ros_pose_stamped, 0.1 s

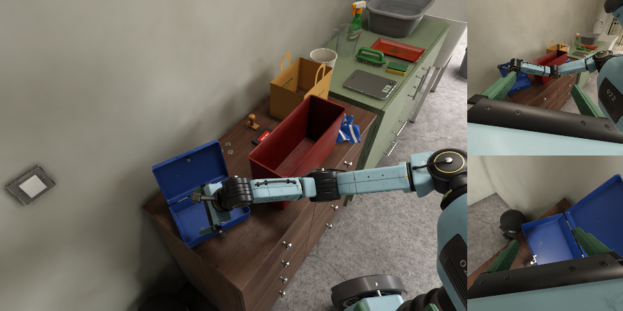R 699 -300 164, 63 -23 -74, 17 -89 42, 110. L 352 97 463, 4 -97 -24, -95 4 -31, 110. Camera 560 197 971, 1 -66 -75, -99 8 -9
right_pose: {position: {x: 0.6993, y: -0.3004, z: 0.1636}, orientation: {x: 0.921, y: 0.152, z: 0.312, w: 0.179}}
right_gripper: {position: 0.1100}
left_pose: {position: {x: 0.3516, y: 0.0968, z: 0.4632}, orientation: {x: 0.474, y: -0.629, z: 0.507, w: 0.351}}
left_gripper: {position: 0.1100}

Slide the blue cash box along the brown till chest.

right_pose: {position: {x: 0.6750, y: -0.2899, z: 0.1131}, orientation: {x: 0.947, y: 0.196, z: 0.219, w: 0.131}}
left_pose: {position: {x: 0.3517, y: 0.0968, z: 0.4633}, orientation: {x: 0.474, y: -0.629, z: 0.507, w: 0.351}}
